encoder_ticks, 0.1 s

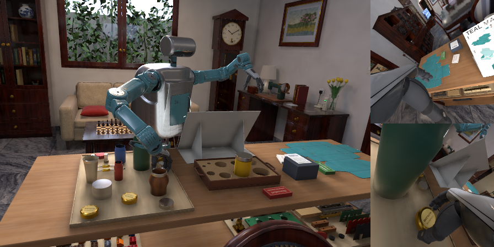R joints 55 78 -66 69 126 -79 -109, 382 -498 855, 0 0 -100, 3 100 0, 65, tips 15 7 124, 24 86 125, 7 87 125. L joints 100 77 -62 113 85 -84 27, 468 360 1151, 0 0 -100, -99 17 0, 96, tips 15 12 123, 23 -106 124, 6 -106 125. Torso joints 298. Base. Camera 1027 -1340 1391, -51 81 -28, 84 55 6
2675,2933,1293,2836,3483,1147,812,65,15,7,124,24,86,125,7,87,125,3183,2919,1342,3335,3020,1088,2352,96,15,12,123,23,-106,124,6,-106,125,298,0,0,2048

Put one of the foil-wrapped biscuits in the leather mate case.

2672,2932,1292,2835,3483,1150,810,65,15,7,124,24,86,125,7,87,125,3183,2919,1342,3335,3020,1088,2352,96,15,12,123,23,-106,124,6,-106,125,298,0,0,2048
